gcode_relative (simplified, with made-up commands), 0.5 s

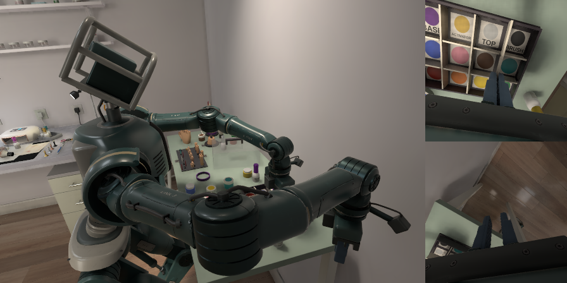R 497 -404 119, 0 0 -100, -67 -74 0, 18. L 492 -135 58, 0 0 -100, 1 -100 0, 2. Base. Camera 145 -714 596, 21 89 -41, 96 -26 -7

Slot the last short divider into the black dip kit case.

T2 G91 G1 X-1.7 Y-2.2 Z-9.6 A-0.1 B-0.5 C0.0 S0.0
